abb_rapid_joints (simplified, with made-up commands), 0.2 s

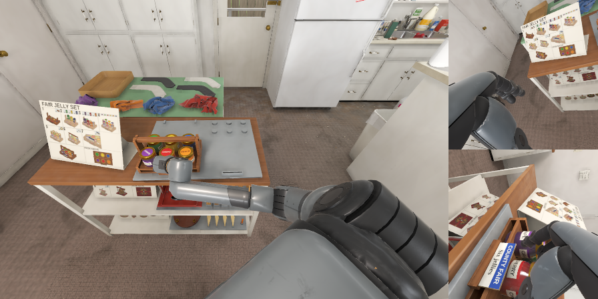R joints 20 27 -44 94 -10 -47 -1, 643 -113 100, 56 -41 -71, 63 78 4, 70, tips 16 -13 122, 29 103 124, 6 44 75, -13 41 67. L joints -2 66 43 133 77 -104 25, 416 422 444, 0 0 -100, -100 0 0, 96, tips 17 13 122, 29 -106 123, 6 -107 125, -18 -107 121. Torso joints 734. Base. Head -35 46. Camera 117 -45 690, 57 -40 -72, -57 -82 0
T_ROB_R: MoveAbsJ [20.3,26.9,-44.2,93.6,-10.3,-47.0,-1.4], v10, fine, tool0;
T_ROB_R: g_MoveTo 69.9;
T_ROB_R: Set_thumb [16.4,-12.9,121.8];
T_ROB_R: Set_index [28.8,103.2,124.5];
T_ROB_R: Set_middle [5.6,43.7,74.8];
T_ROB_R: Set_ring [-13.1,40.5,66.7];
T_ROB_L: MoveAbsJ [-2.2,65.5,43.3,133.0,77.5,-103.6,24.8], v10, fine, tool0;
T_ROB_L: g_MoveTo 96.0;
T_ROB_L: Set_thumb [16.8,12.6,122.0];
T_ROB_L: Set_index [29.1,-106.0,123.5];
T_ROB_L: Set_middle [5.6,-106.9,124.6];
T_ROB_L: Set_ring [-18.0,-107.0,121.0];
Set_torso [734.1];
Set_base [0.0,0.0,0.0];
Set_head [-34.7,46.1];

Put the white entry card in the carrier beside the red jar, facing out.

T_ROB_R: MoveAbsJ [16.6,32.3,-39.9,104.2,-0.2,-53.2,-2.5], v300, fine, tool0;
T_ROB_R: g_MoveTo 70.0;
T_ROB_R: Set_thumb [16.5,-12.9,122.1];
T_ROB_R: Set_index [28.8,105.3,124.3];
T_ROB_R: Set_middle [5.6,43.7,74.9];
T_ROB_R: Set_ring [-13.2,40.5,66.8];
T_ROB_L: MoveAbsJ [-2.2,65.6,43.3,133.0,77.5,-103.5,24.8], v10, fine, tool0;
Set_head [-34.7,46.0];
